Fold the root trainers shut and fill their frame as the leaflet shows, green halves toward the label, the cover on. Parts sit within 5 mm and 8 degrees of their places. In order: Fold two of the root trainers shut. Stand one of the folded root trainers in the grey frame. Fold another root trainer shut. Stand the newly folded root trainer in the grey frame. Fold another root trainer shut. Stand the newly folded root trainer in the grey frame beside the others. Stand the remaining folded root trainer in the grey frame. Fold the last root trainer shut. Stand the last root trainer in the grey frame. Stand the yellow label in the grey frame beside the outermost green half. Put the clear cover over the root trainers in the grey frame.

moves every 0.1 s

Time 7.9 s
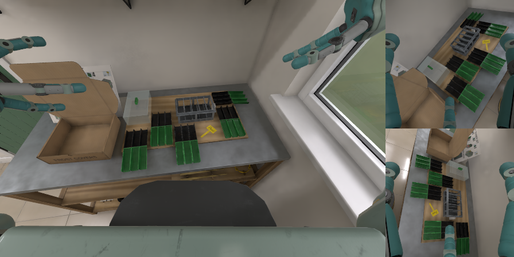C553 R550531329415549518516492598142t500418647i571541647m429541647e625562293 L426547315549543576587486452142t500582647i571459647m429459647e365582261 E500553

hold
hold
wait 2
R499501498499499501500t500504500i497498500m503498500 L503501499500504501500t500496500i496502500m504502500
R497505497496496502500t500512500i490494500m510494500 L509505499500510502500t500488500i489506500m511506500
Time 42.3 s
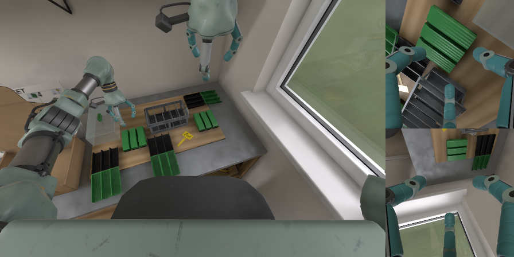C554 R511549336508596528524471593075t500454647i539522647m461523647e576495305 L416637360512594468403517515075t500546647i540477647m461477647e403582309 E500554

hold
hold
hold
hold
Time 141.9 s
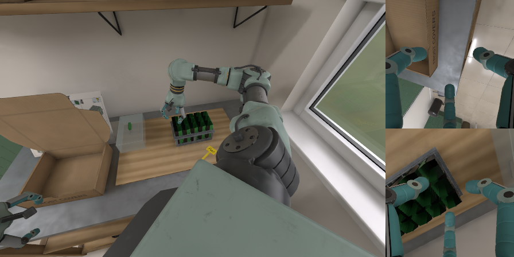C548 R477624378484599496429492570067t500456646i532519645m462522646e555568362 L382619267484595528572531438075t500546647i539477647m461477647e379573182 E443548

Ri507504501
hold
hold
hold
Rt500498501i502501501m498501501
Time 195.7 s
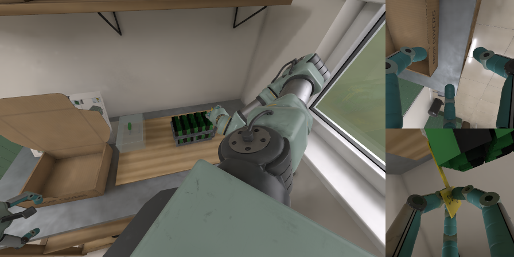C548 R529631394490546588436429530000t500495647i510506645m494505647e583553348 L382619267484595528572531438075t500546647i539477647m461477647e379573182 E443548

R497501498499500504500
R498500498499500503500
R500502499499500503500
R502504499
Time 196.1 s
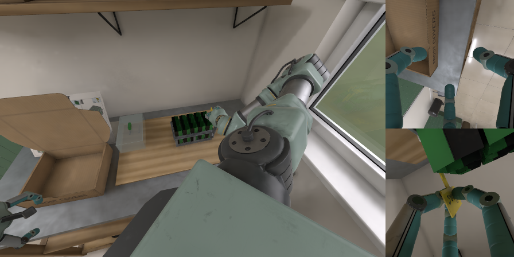C548 R528632394488547587439427531000t500495647i510506645m494505647e583553348 L382619267484595528572531438075t500546647i539477647m461477647e379573182 E443548

R503507499500500502500
R504508499
R503509499500500501500
R502507499
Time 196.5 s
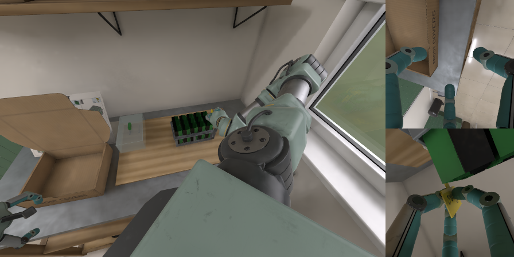C548 R529635395487547587440426531000t500495647i510506645m494505647e582554349 L382619267484595528572531438075t500546647i539477647m461477647e379573182 E443548

R500504499
hold
hold
hold
hold
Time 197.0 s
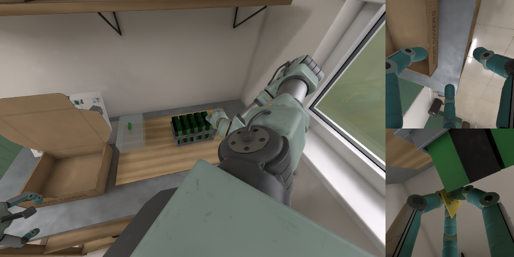C548 R529636395487547587440426531000t500495647i510506645m494505647e581554350 L382619267484595528572531438075t500546647i539477647m461477647e379573182 E443548

Rt500503498i497498499m506495496
Rt500495499i501500500m498500498
Rt500490500i503502502m493503500
Rt500491500i504502502m493504500
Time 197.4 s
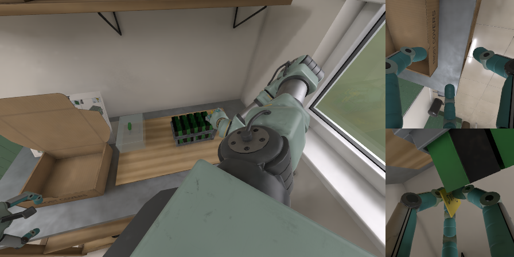C548 R529636395487547587440426531008t500488646i512507646m490506646e581554350 L382619267484595528572531438075t500546647i539477647m461477647e379573182 E443548

hold
Ri501501500
Rt500499500
hold
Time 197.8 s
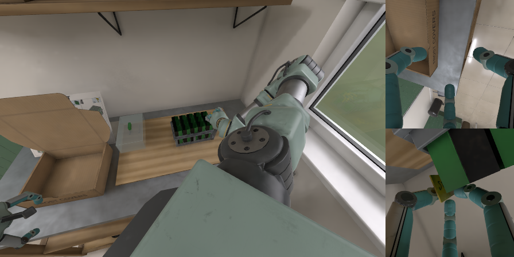C548 R529636395487547587440426531015t500484646i514508646m486508647e581554350 L382619267484595528572531438075t500546647i539477647m461477647e379573182 E443548

hold
R501498498
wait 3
R500494499t500496500i504502500m496502500
R501488499t500487500i511506500m489506500
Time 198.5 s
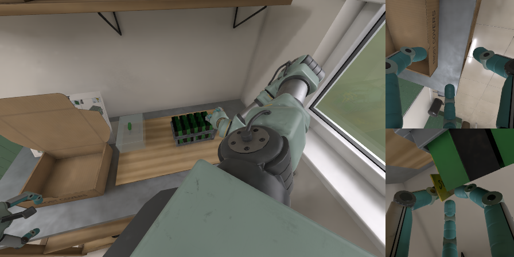C548 R529636395487547587440426531020t500482646i515509646m485509647e581554349 L382619267484595528572531438075t500546647i539477647m461477647e379573182 E443548

R502471499500501500500t500480500i518510500m482510500
R502454499t500475500i522513500m478513500
R493439498500497499500t500474500i524514500m476514500
R480436496500490497500t500480500i519511500m481511500
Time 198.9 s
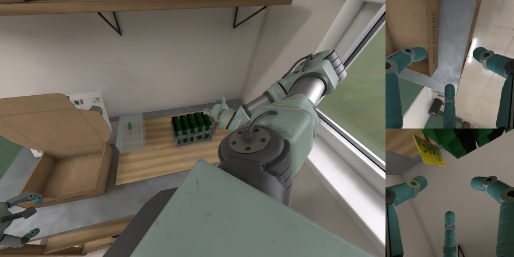C548 R528622394487548587439427531078t500452647i540523647m460523647e588549343 L382619267484595528572531438075t500546647i539477647m461477647e379573182 E443548

R459458495500480493500t500489500
R441485494500472489500i505503500 L500499499
R430507494500468487500
R428514495500467486500
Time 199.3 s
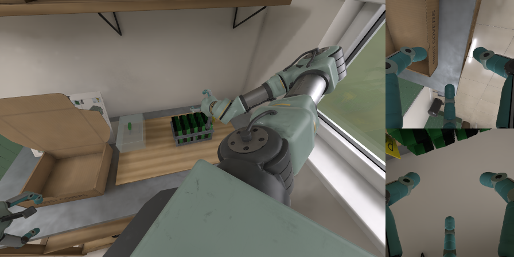C548 R509616393468551580425435511095t500445647i548528647m452528647e588546344 L382619267484595528572531438075t500546647i539477647m461477647e378573183 E443548

R429514494499467487500
R431512493499467487500
R431511492499468487500
R431511493499468487500
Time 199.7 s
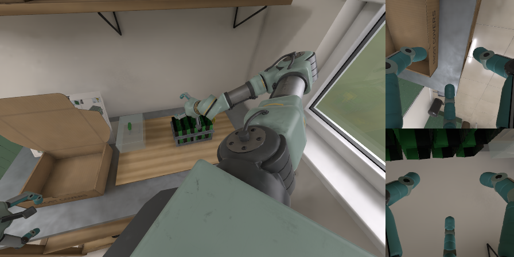C548 R486621391449558564417447482095t500445647i548528647m452528647e579552351 L382619267484595528572531438075t500546647i539477647m461477647e379573182 E443548

R431511494499468487500
R430512495499467487500
R430511495500467487500
R429511495500467487500e447522522
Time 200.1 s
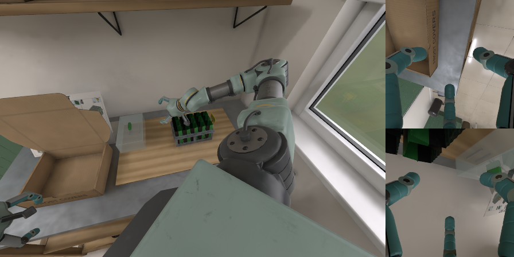C548 R462626389439567542422459453095t500445647i548528647m452528647e566560359 L382619267484595528572531438075t500546647i539477647m461477647e379573182 E443548

R429510494500467487500e437516522
R429511494499467487500e431512520
R429511494499468487500e425509517
R429511494499468487500
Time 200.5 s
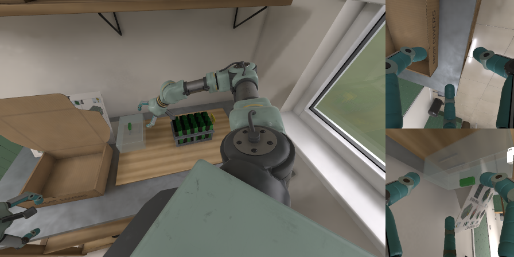C548 R439631387439577518439469427095t500445647i548528647m452528647e545565365 L382619267484595528572531438075t500546647i539477647m461477647e379573182 E443548

R428511493500467487500
R427510493500467487500
R431509493499468488500
R438508493499472489500
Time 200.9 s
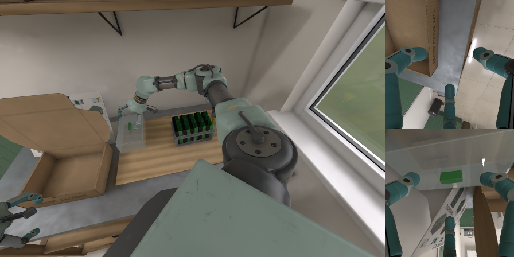C548 R416635385448586497465475410095t500445647i548528647m452528647e516568366 L382619267484595528572531438075t500546647i539477647m461477647e379573182 E443548

R455506493499479492500
R472503494500487495500
R488501497
hold
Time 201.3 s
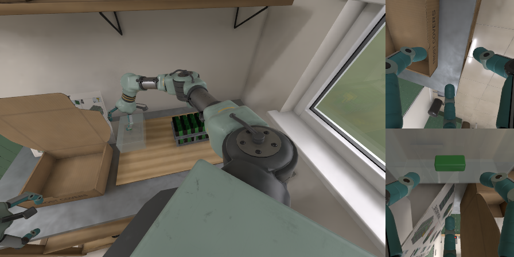C548 R406637383455588489478477405095t500445647i548528647m452528647e497571361 L383619267484595528572531438075t500546647i539477647m461477647e380573182 E443548

hold
hold
R501499499500500500500
hold
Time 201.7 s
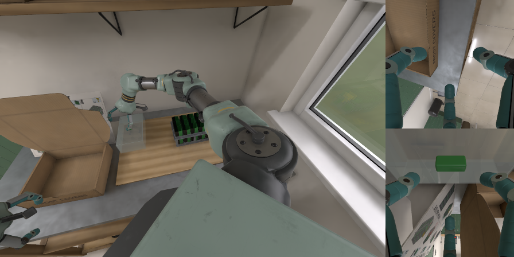C548 R406637383455588489478477405095t500445647i548528647m452528647e496571360 L383619267484595528572531438075t500546647i539477647m461477647e379573182 E443548

R501498498
R502502498t500508500i494496500m506497500
R504511498t500512500i490494500m509494500
R506520499t500511500i490494500m510494500
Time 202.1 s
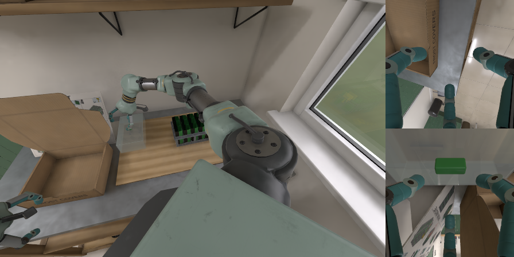C548 R406639383455588488478477405079t500454647i541524647m458524647e496571360 L383619267484595528572531438075t500546647i539477647m461477647e379573182 E443548

R507522499500499501500t500511500i490494500m510494500
R507517499t500512500i489494500m511494500
R506509499t500512500i489494500m511494500
R505502500t500513500i489494500m511493500
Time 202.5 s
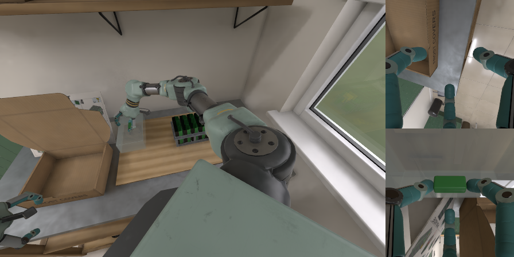C548 R408645383454588488479476405051t500467647i529517647m470517647e497575360 L383619267484595528572531438075t500546647i539477647m461477647e379573182 E443548

Rt500508500i489494500m512493500
R502499498t500503498i496496498m504498498
R501500498t500506496i491492495m506497496
R501499498t500510495i487489493m508496495
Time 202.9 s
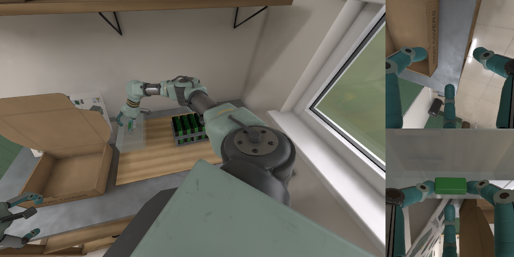C548 R408646383454588488479476405042t500469646i527518647m479512645e497576360 L383619267484595528572531438075t500546647i539477647m461477647e379573182 E443548

R502494499i488489494
R506484499t500512497i487488495m506496498
R512470501i488487495m503498499
R518455502i489486495e518474512
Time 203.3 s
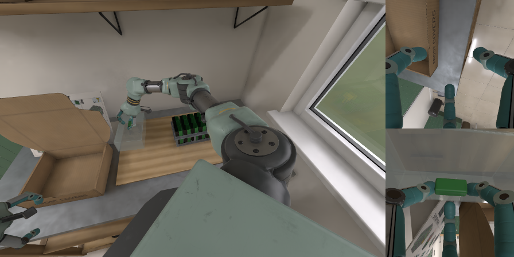C548 R411641384454588488479476405035t500470646i525519646m486508642e500574361 L383619267484595528572531438075t500546647i539477647m461477647e380573182 E443548

R524440504500499500500
R529432505500501500500
R536430507500505500500i490485495
R543437509500512500500
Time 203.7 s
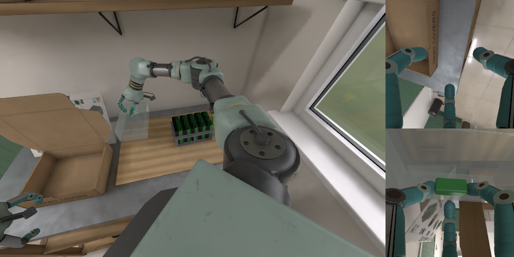C548 R420620386454588490477477406035t500470647i525519646m486508642e511562366 L383619267484595528572531438075t500546647i539477647m461477647e379573182 E443548

R551448512500522500500
R557462512500529499500i491484495
R559474509499533500500
R559484504499534500500
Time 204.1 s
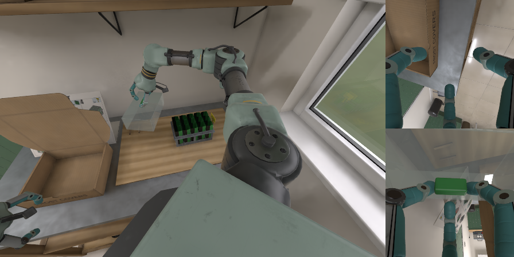C548 R438607391453588505448477418036t500470647i526518646m486508642e531554367 L382619267484595528572531438075t500546647i539477647m461477647e379573182 E443548

R558493499499534500500
R557499495500534500500
R557501494500533500500
R557501494500533500500
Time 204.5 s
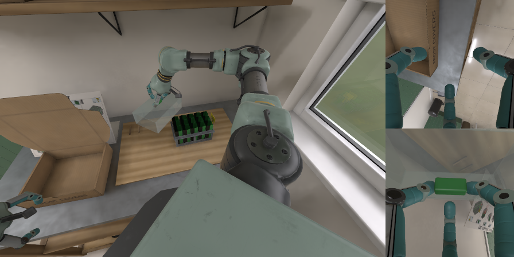C548 R457607391458588522421477443036t500470647i526518647m486508642e549553365 L382619267484595528572531438075t500546647i539477647m461477647e379573182 E443548

R557501494499533500500
R557501494499534500500
R557501494499534500500
R557501495500534500500
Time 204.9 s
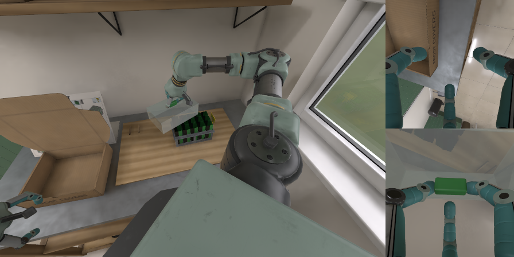C548 R476608390469588536406476477036t500470647i526518647m486508642e563554360 L382619267484595528572531438075t500546647i539477647m461477647e379573182 E443548

R557501495500534500500i491484495
R555500496500533500500
R550499496500530500500
R539501497500523500500
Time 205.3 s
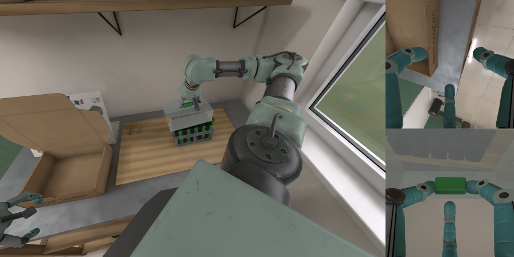C548 R494609390483588545404476512036t500470647i527517647m486508642e573554355 L382619267484595528572531438075t500546647i539477647m461477647e379573182 E443548

R523506497500514499500
R510509498
hold
hold
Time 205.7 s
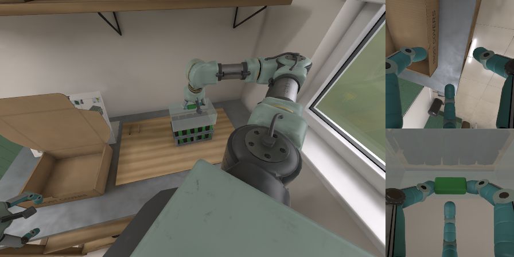C548 R498611390488588546405477520036t500470647i527517647m486508642e575554354 L382619267484595528572531438075t500546647i539477647m461477647e379573182 E443548

R500499498
hold
hold
hold
R500501497500500501500
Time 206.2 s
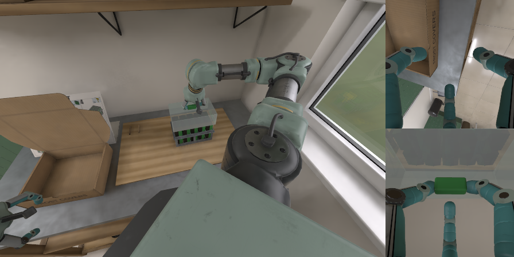C548 R498612389488588546405477520036t500470647i527517647m486508642e575554354 L382619267484595528572531438075t500546647i539477647m461477647e379573182 E443548

R500504496
R500509495502501501500
R499513494504500500500
R498517494504500499500
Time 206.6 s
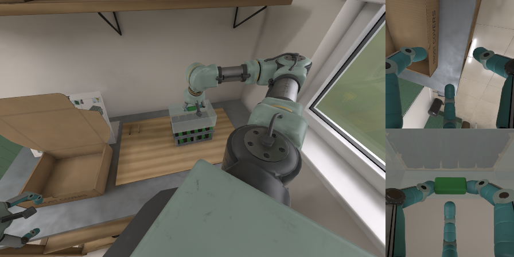C548 R498614389488587547405475520036t500470647i527517647m486508642e575554354 L382619267484595528572531438075t500546647i539477647m461477647e379573182 E443548

R498519493504500499500
R499519494
R500516496
R501510500
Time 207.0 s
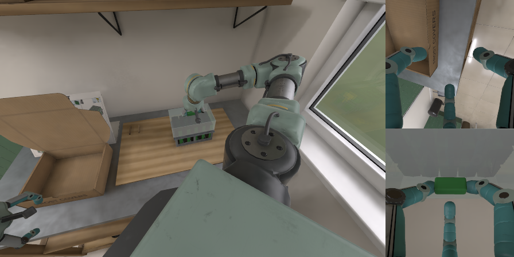C548 R498621387488586550405476520036t500470647i527517647m486508642e573555355 L382619267484595528572531438075t500546647i539477647m461477647e379573182 E443548

R502504502
R503502504498500500500
R503503504497500501500
R502505503496500501500
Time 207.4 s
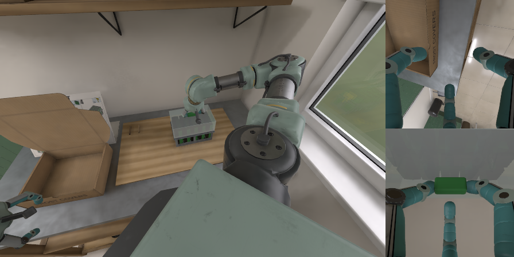C548 R498623389488587549405476520036t500470647i527517647m486508642e573555355 L382619267484595528572531438075t500546647i539477647m461477647e379573182 E443548

R501506502496500502500
R500505500
R500504498
hold
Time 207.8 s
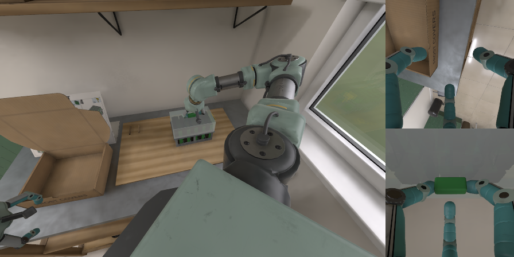C548 R498626389487588545405475521036t500470647i528517647m486508642e574555355 L382619267484595528572531438075t500546647i539477647m461477647e379573182 E443548

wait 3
R500499499t500509497i491488496
Rt500503499i497496499
R500495499t500499500i501500500m499500500
R501489499t500498500i502501500m498501500
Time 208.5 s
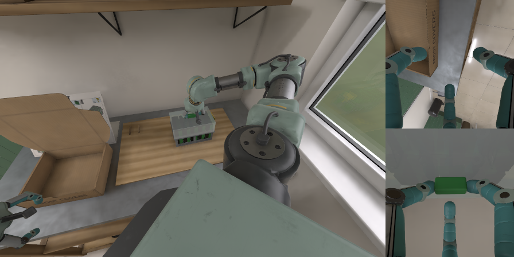C548 R498626389487588545405475521038t500469647i529517647m486508642e574555355 L382619267484595528572531438075t500546647i539477647m461477647e379573182 E443548

R501475498t500497500i503501500m497502501
R502460494t500496500i503502500m496503501
R504447486t500489499i509505499m483510503
R506442477t500486500i512506500m478513504
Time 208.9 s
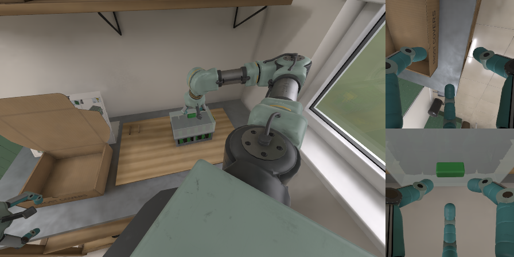C548 R498616388487588545405475521050t500463647i533520647m480512643e576554353 L382619267484595528572531438075t500546647i539477647m461477647e379573182 E443548

R507443473i508504500m480511503
R507449474m488507501
R506463481500500499500
R504476488i501500499m497502500
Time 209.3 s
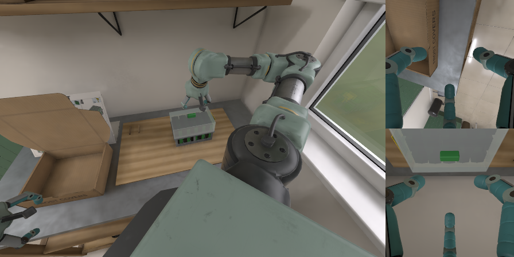C548 R501599380486588546406475521078t500452647i541524647m460523646e579553351 L382619267484595528572531438075t500546647i539477647m461477647e379573182 E443548

hold
hold
hold
hold
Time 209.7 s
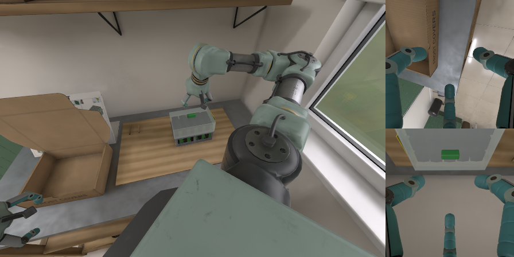C548 R501596379487588545405475521079t500452647i542524646m459524646e579552351 L382619267484595528572531438075t500546647i539477647m461477647e379573182 E443548

hold
hold
hold
hold
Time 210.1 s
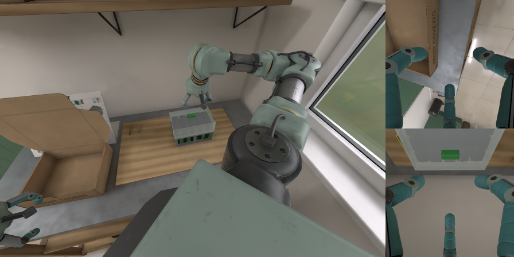C548 R501596379487588545405475521079t500452647i542524646m459524646e579552351 L382619267484595528572531438075t500546647i539477647m461477647e379573182 E443548

hold
hold
hold
hold
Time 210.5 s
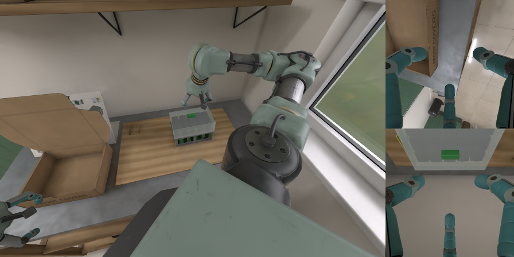C548 R501596379487588545405475521079t500452647i542524646m459524646e579552351 L382619267484595528572531438075t500546647i539477647m461477647e379573182 E443548

done
